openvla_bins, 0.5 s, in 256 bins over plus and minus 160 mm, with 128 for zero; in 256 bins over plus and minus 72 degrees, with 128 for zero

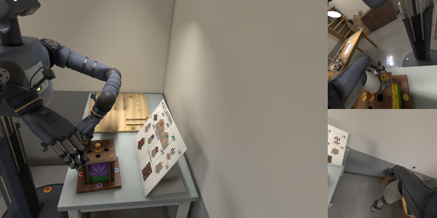R -254 114 548, -11 86 50, 96 23 -18, 96, tips 15 -12 123, 21 106 124, 4 106 125, -13 107 122, -28 104 102. L -356 144 969, -11 86 50, 77 -25 59, 20, tips 15 -28 124, 24 -62 126, 6 -63 125, -10 -40 66, -21 -39 60. Base. Camera 817, 11 -86 -50

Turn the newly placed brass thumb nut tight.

128 128 128 128 128 128 255 128 128 128 128 128 128 128 128 128 128 128 128 128 128 128 128 128 128 128 131 130 5 130 109 119 126 138 124 127 137 124 128 128 125 129 127 124 128 128 128
